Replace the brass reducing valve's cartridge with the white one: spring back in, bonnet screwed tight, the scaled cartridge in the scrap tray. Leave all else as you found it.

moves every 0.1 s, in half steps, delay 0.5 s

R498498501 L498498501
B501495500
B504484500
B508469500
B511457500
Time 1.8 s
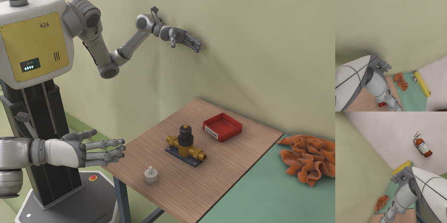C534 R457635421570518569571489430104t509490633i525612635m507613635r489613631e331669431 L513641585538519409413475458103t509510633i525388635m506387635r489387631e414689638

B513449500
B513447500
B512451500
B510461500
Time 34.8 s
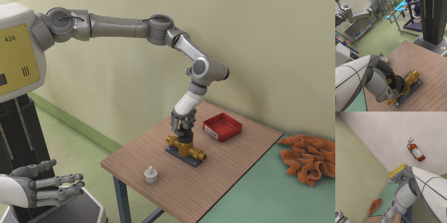C534 R438635391570518569571489430104t509490633i525612635m507613635r489613631e311669400 L510685499512599510578485561037t514476634i526423635m507424635r489454560e485621580

L493464483502572499500t501472492
L493470473502580499500t501472492
L489478453502588499500t501472492e513474406
L488486434502592499500t501472492e511450390
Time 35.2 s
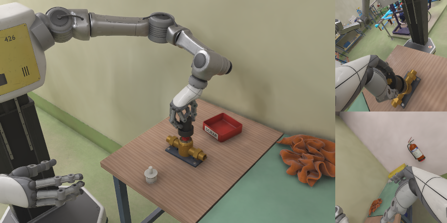C534 R438635391570518569571489430104t509490633i525612635m507613635r489613631e311669400 L510675499516599504595483527036t514476634i526423635m507424635r489454560e487617575

L488492429502598499500t501472492e506438387
L489498431500602500500t501472492e498442395
Re505500502 L492508438499604498500t501472492e492454406
L494518444499606498500t501472492e489470420
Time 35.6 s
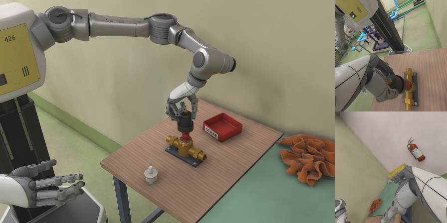C534 R438635391570518569571489430104t509490633i525612635m507613635r489613631e311669400 L509670491516598494593483467036t514476634i526423635m507424635r489454560e490613561

L495536455499606498500t501472492e490494439
L497546460500604500500t501472492
L498558468500600500500t501472492
L497566477499594498500t501472492
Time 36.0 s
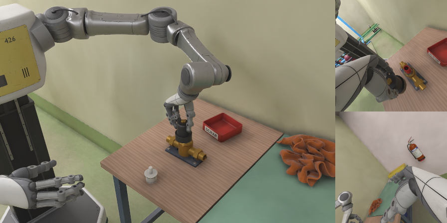C534 R438635391570518569571489430104t509490633i525612635m507613635r489613631e311669400 L507671476508598484544483412036t514476634i526423635m507424635r489454560e490601540

L498570486499588498500t500472492
L498568490497584499500t500472492
L498560494498576501500t500472492
L498552496498570501500t500472492
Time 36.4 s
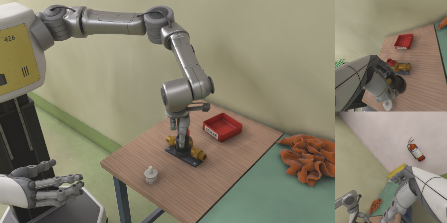C534 R438635391570518569571489430104t509490633i525612635m507613635r489613631e311669400 L506680468496599484480483404036t514476634i526423635m507424635r489454560e488600531

L499544498497564499500t500472492
L497536499497558499500t500472492
L497526499497540499500t500472492
L496518502498522501500t500472492
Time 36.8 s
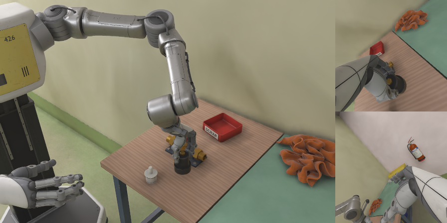C534 R438635391570518569571489430104t509490633i525612635m507613635r489613631e311669400 L506694466487599489427483434036t514476634i526423635m507424635r489454560e489604533

L496510502498508501500t500472492
Lt500472492
Lt500472492
Lt500472492
